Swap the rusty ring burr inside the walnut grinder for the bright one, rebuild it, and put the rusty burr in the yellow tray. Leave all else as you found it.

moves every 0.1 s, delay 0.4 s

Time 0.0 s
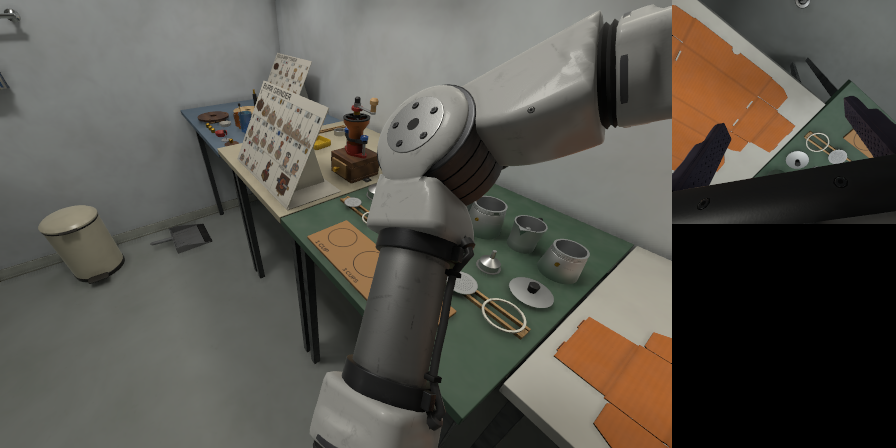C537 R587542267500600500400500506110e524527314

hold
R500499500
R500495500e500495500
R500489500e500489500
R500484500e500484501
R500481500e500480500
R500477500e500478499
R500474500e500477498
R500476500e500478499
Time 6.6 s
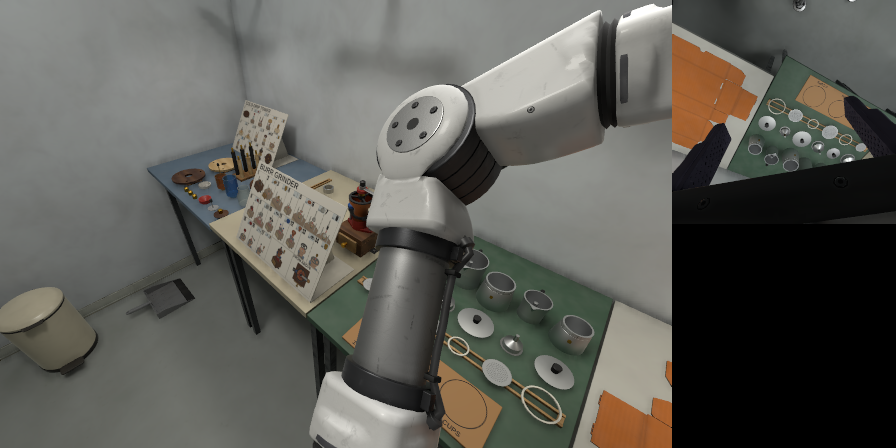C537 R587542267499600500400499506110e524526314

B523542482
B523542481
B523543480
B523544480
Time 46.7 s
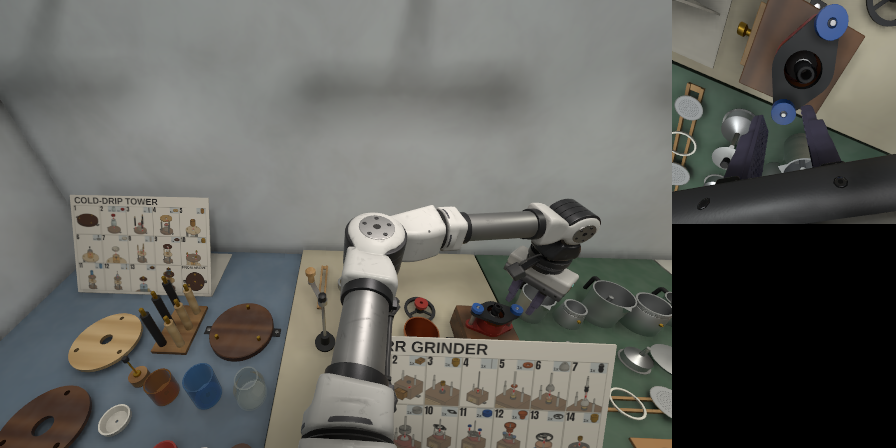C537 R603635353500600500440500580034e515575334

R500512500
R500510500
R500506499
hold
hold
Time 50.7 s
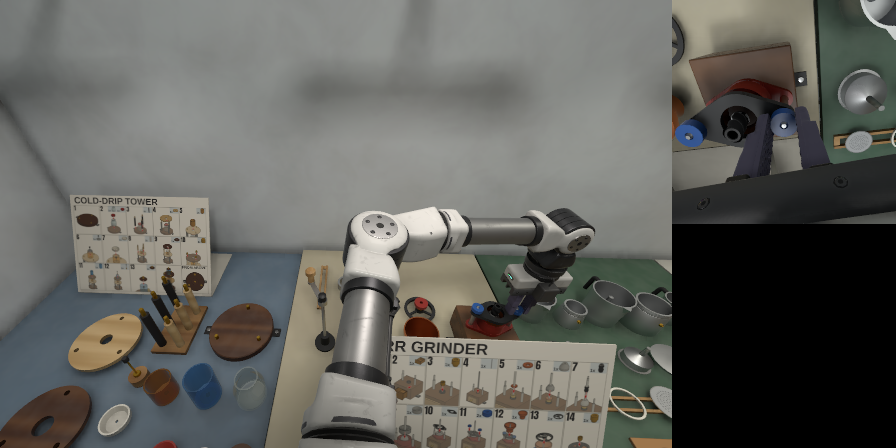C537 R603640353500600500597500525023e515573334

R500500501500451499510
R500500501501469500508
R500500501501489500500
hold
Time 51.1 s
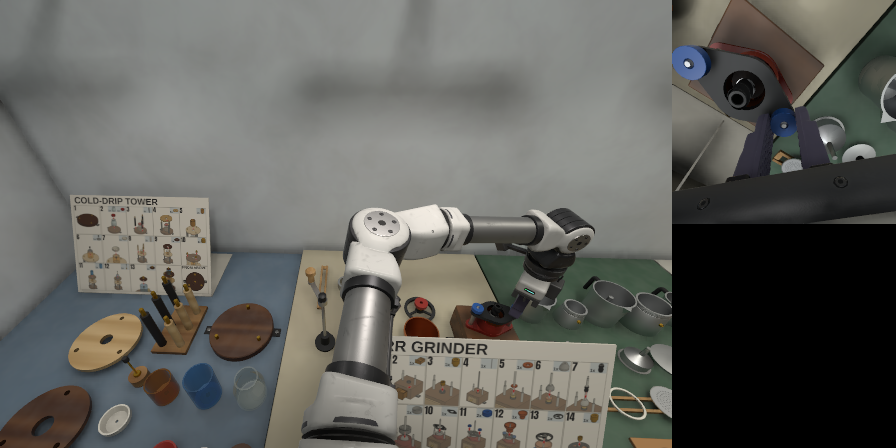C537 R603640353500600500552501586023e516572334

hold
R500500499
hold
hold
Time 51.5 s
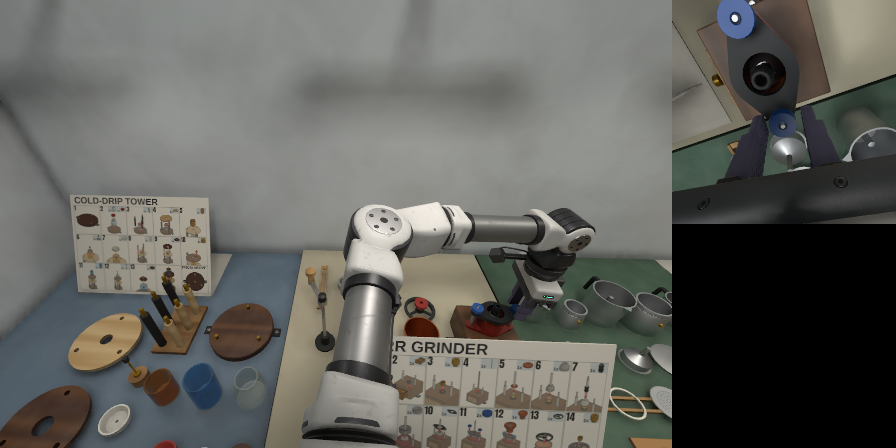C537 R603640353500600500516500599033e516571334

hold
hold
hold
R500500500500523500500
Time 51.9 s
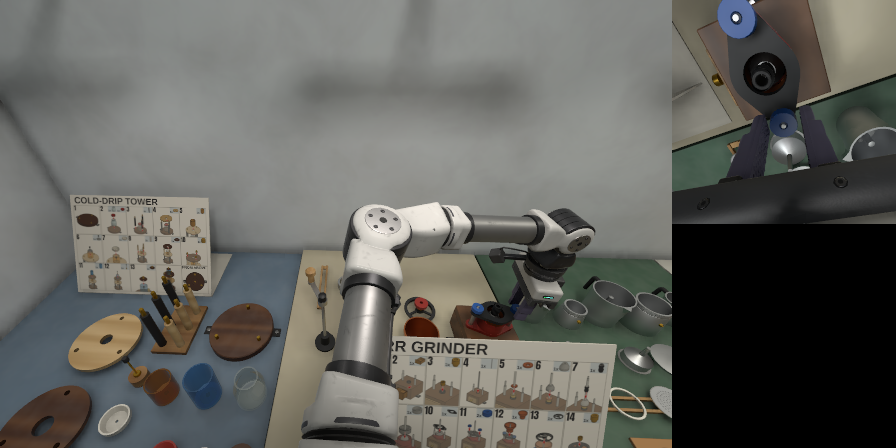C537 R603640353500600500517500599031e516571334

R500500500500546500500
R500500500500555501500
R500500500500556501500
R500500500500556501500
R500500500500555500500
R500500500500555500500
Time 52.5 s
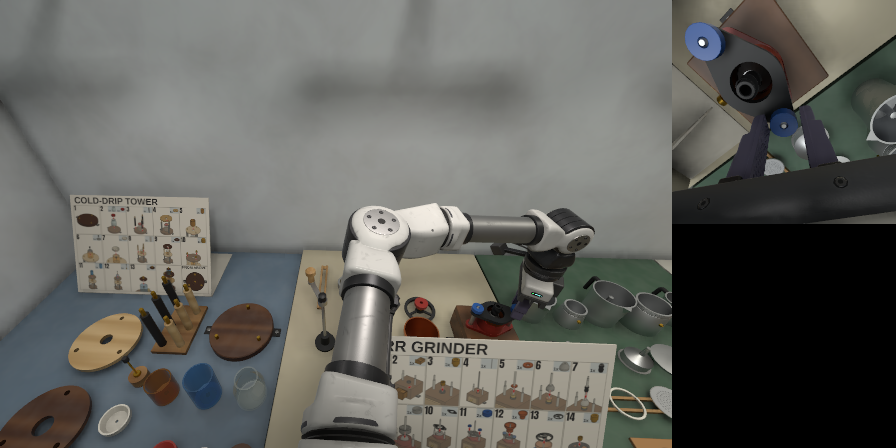C537 R603640353500600500565500576031e515572334

R500500500500556501500
R500500500500556501500
R500500500500555500500
R500501500500555500500
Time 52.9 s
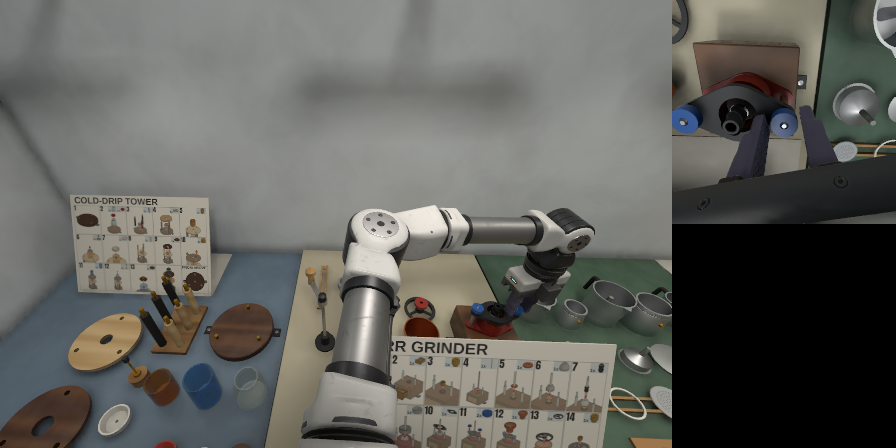C537 R603640353500600500600500502031e515573334

R500500500500556500500
R500500500500556500500
R500500500500555501500
R500500500500555501500
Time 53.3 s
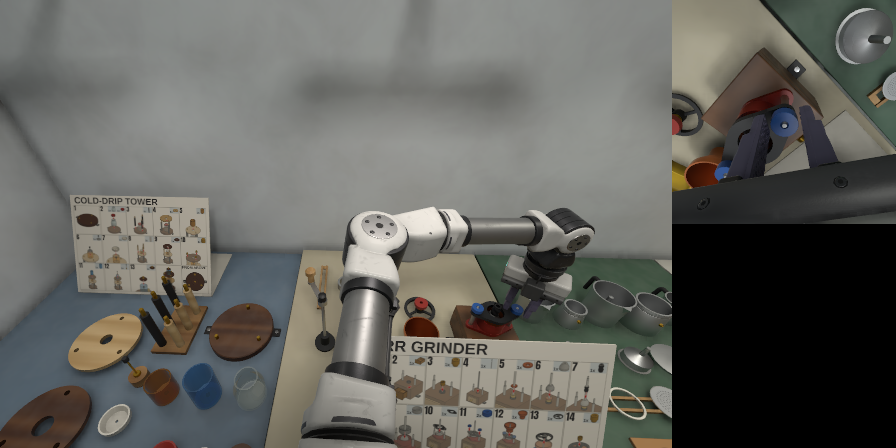C537 R603640353500600500569500427031e515574334

R500500500500556500500
R500500500500556500500
R500500500500555501500
R500500500500555501500
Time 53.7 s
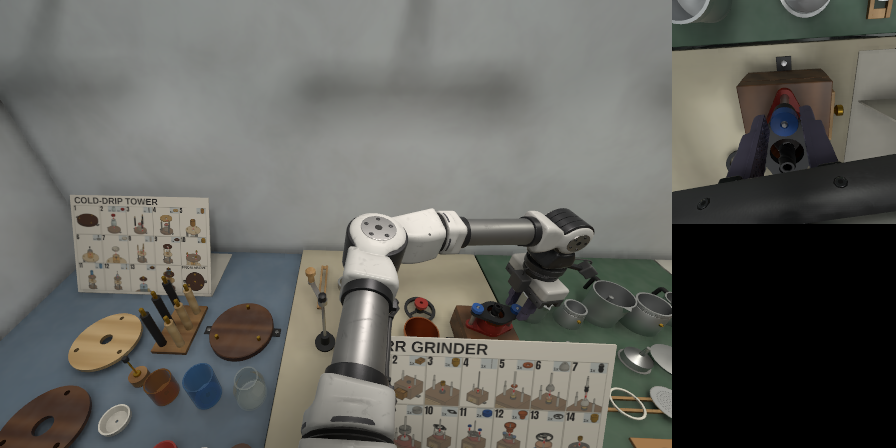C537 R603640353500600500492500400031e515575334

R500500500500556500500
R500500500500556500500
R500500500500555501500
R500500500500555501500
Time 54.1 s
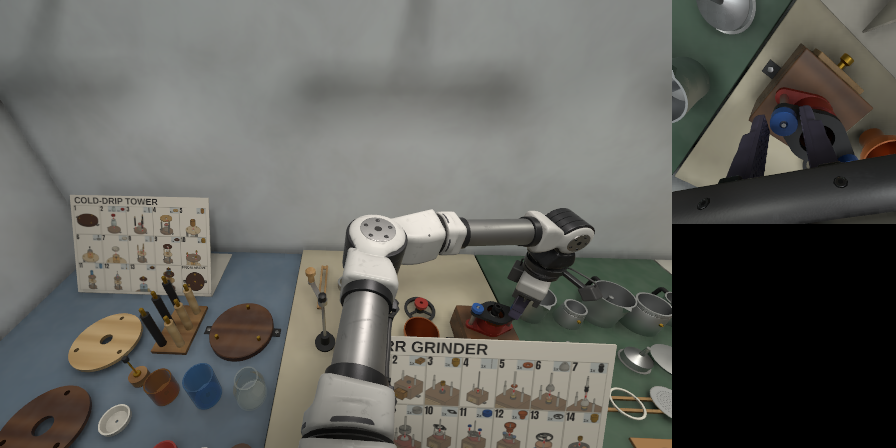C537 R603640353500600500421500439031e515576334

R500500500500556500500
R500500500500556500500
R500500500500551500500e499504500
R501500500500532500500
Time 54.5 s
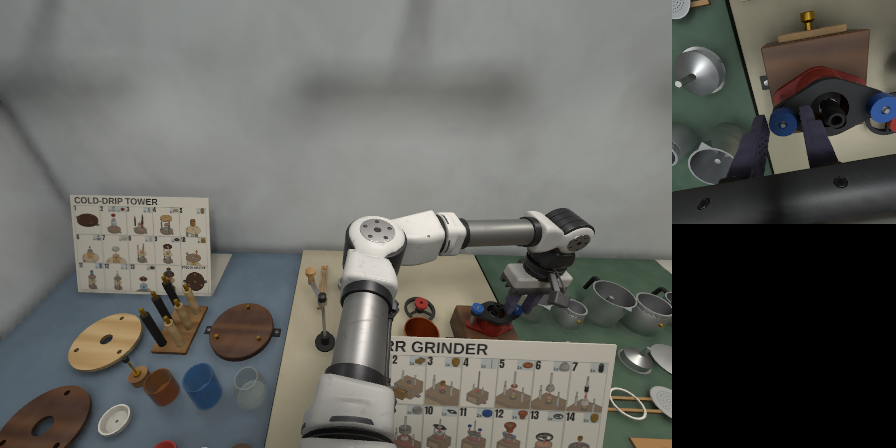C537 R603640353500600500402500518031e515577334

R500500500500512500500
hold
R500500500500500500469
hold
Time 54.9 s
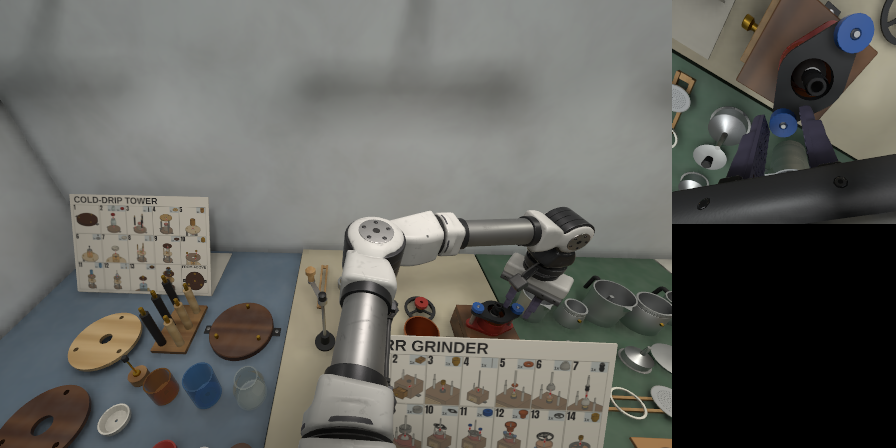C537 R603639353500600500435501576031e515577334

hold
hold
hold
hold
R499500500501496501500
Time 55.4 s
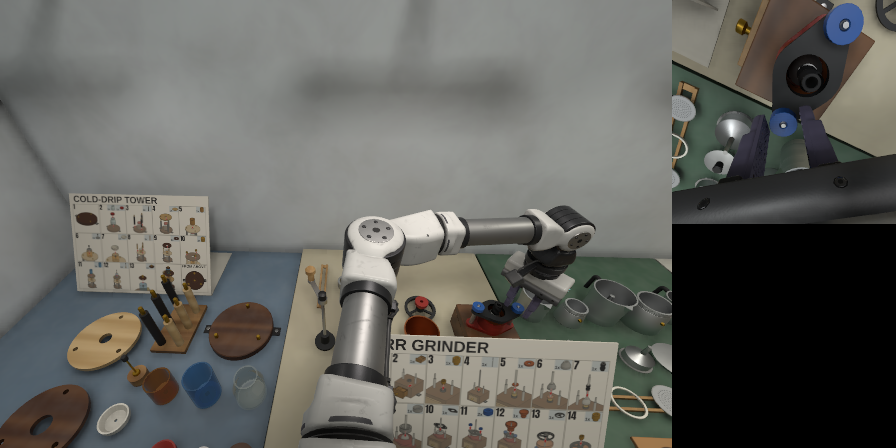C537 R603639353500600500437501578027e515577334

R499500500500476500500
R499500500500456500500
R499500500500446500500
R500500500500444500500
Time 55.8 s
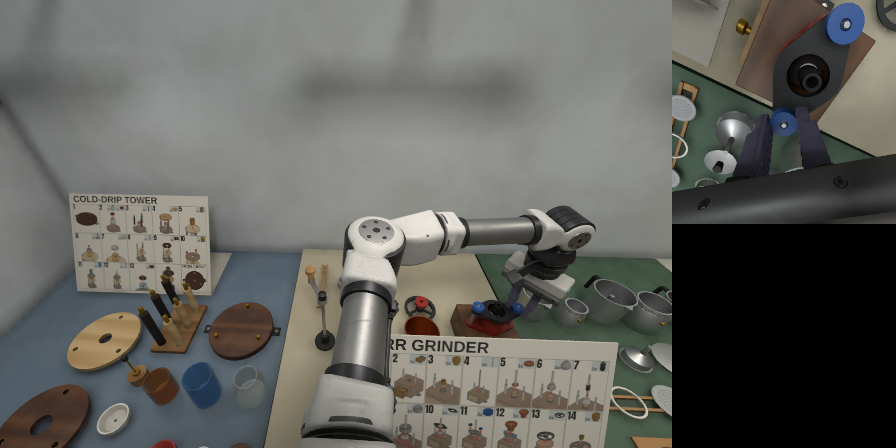C537 R603639353500600500435500576024e515577334

R500500500500444500500e500501500
R500500500500444499500
R500500500500445499500
R500500500500445499500
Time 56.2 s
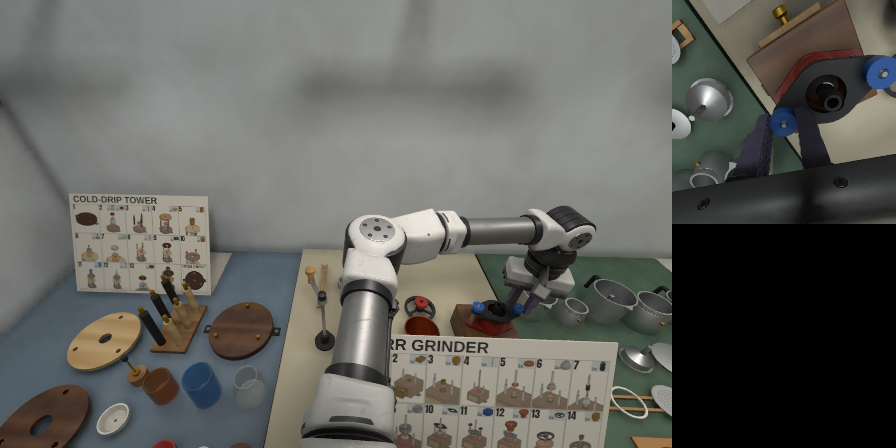C537 R603639353500600500401500513024e515575334

R500500500500444499500
R500500500500444499500
R500500500501444499500
R500500500501445499500
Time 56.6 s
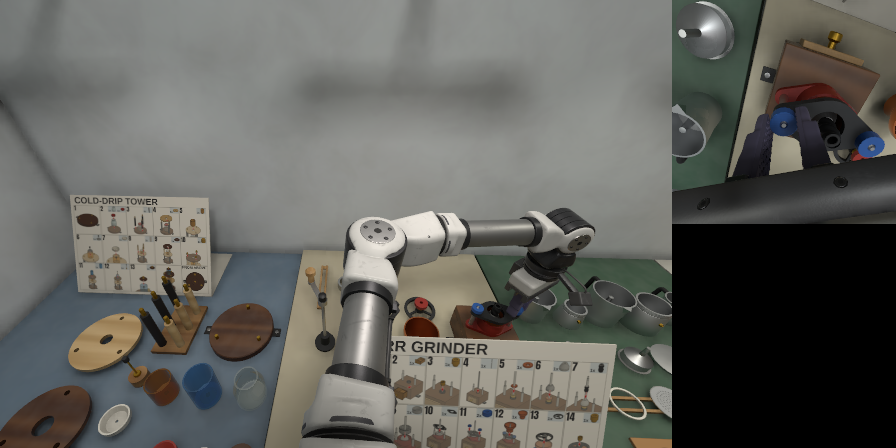C537 R603640353499600500424499435024e515577334

R500500500501445499500
R500500501501444499500
R500500501500444499500
R500500501500445499500e498500500
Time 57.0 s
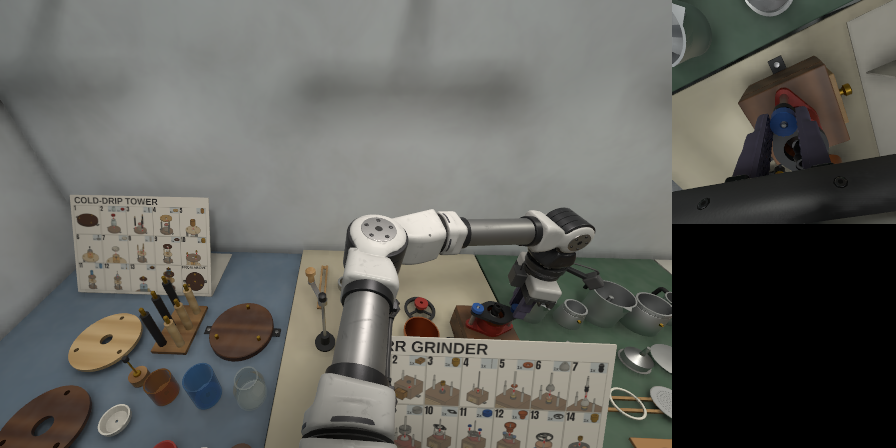C537 R603640353500600500497499400024e515575334

R500500501500445499500
R500500501500444499500
R500500501500444500500
R500500501500444499500
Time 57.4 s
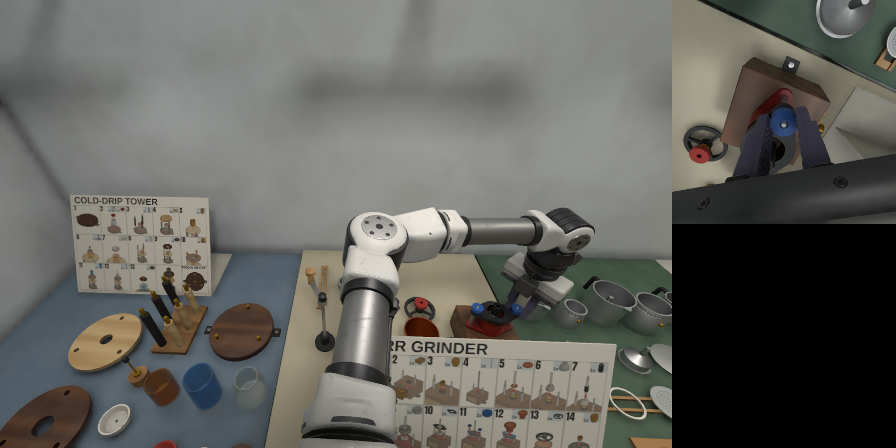C537 R603640353500600500572500430024e515574334

R500500501500444499500
R500500501500444499500e498498500
R500500501500444499500
R500500501501445499500
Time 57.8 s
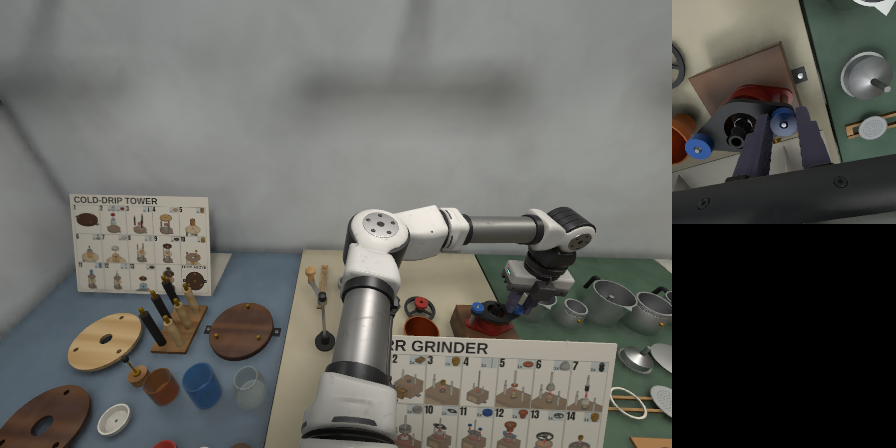C537 R603640353500600500600500507024e515573334

R500500501501445500500
R500500501500448500510
R499500501500467499507
R499500501501488500500
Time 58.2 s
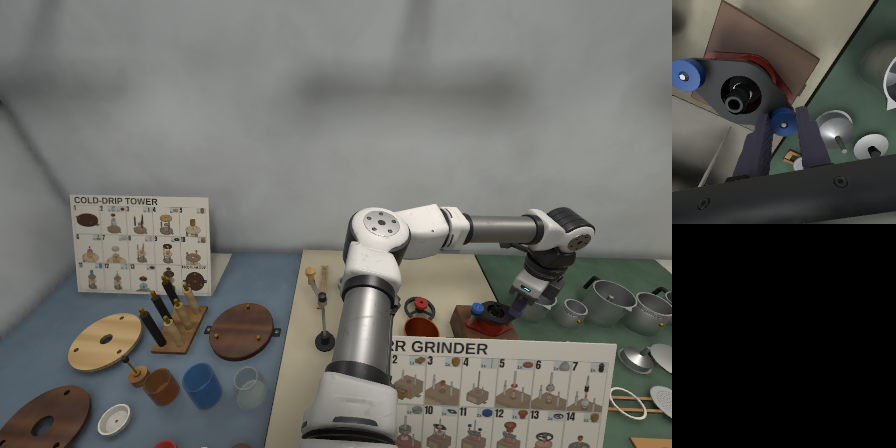C537 R603640353500600500562500578024e516572334

hold
hold
hold
hold
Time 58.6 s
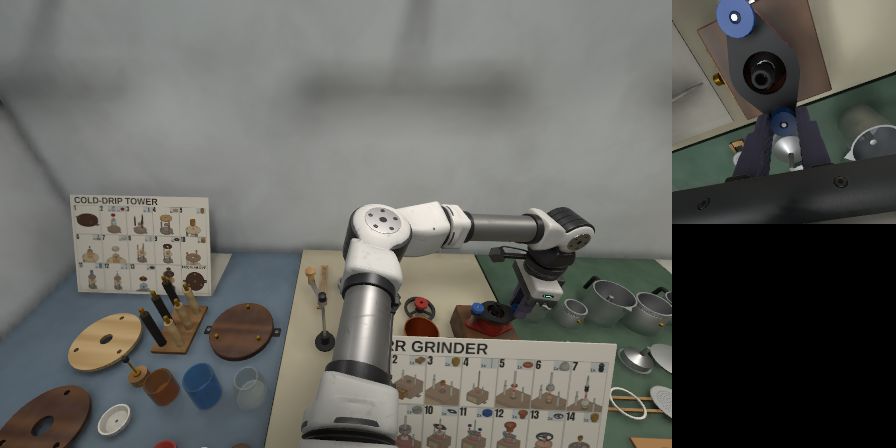C537 R603640353500600500516500599027e516570334

hold
R500500499500523500500
R500500500500547500500
R500500500500555500500
R500500500500555501500
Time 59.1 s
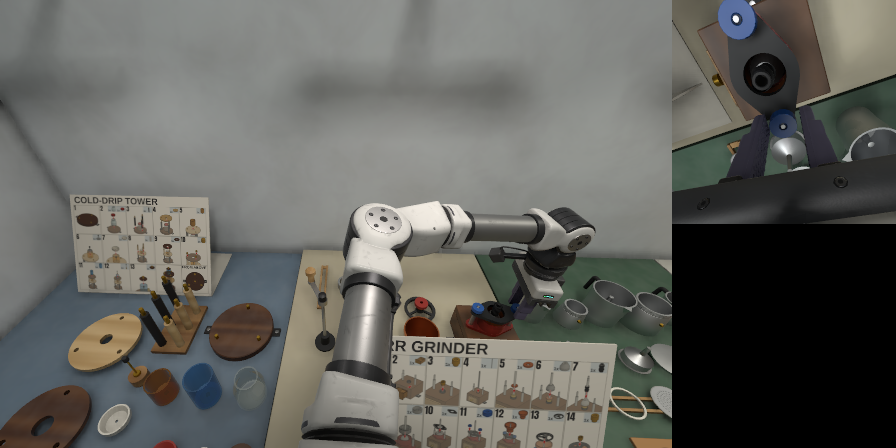C537 R603640353500600500517500599031e516570334

R500500500500556501500
R501500500500556501500
R500500500500555500500e499507501
R500500500500555500500
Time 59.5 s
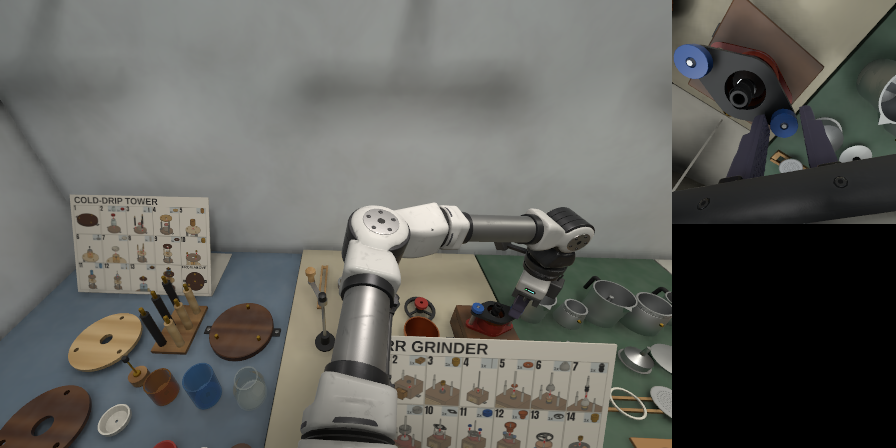C537 R602640353500600500580500561031e515572334

R500501500500556500500
R501500500500556501500
R500500500500555501500
R500500500500555500500
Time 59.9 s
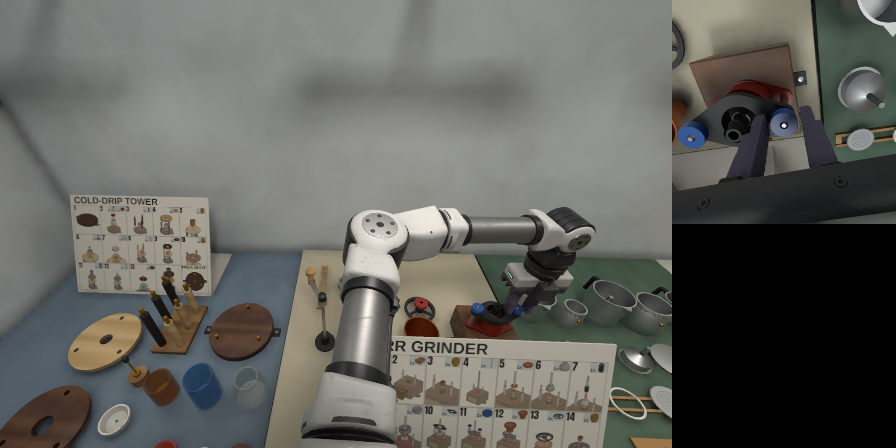C537 R603640353500600500598500482031e515574334

R499500500500556500500
R500500500500556500500
R500500500500555501500
R500500500500555501500
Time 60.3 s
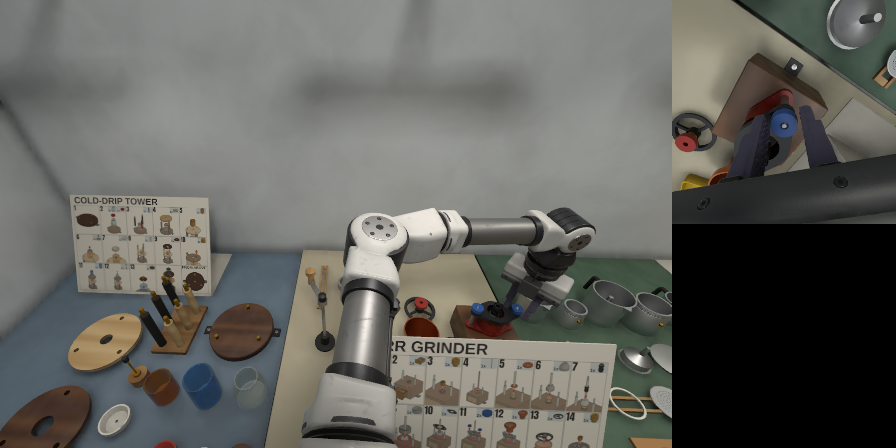C537 R603640353500600500552500415031e515575334

R500500500500556500500
R500500500500556500500
R500500500500555500500
R500500500500555501500
